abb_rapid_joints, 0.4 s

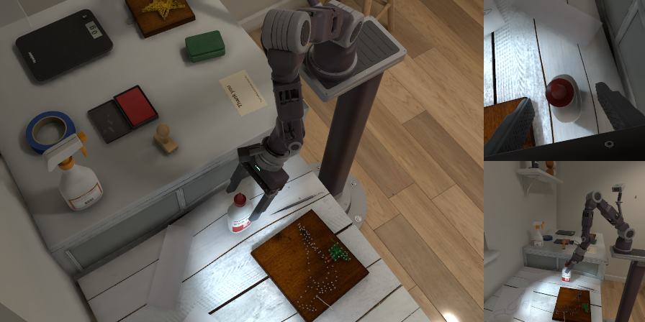R joints -22 46 19 126 61 -31 146, 471 159 120, 47 3 -88, 6 -100 0, 80. Camera 772 638 1329, -26 -41 -87, -84 54 0
MoveAbsJ [-22.3,46.0,19.0,125.6,60.5,-31.4,146.4], vmax, fine, tool0;
g_MoveTo 80.1;

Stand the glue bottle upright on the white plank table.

MoveAbsJ [-17.7,28.1,15.3,124.5,110.0,-18.6,92.3], vmax, fine, tool0;
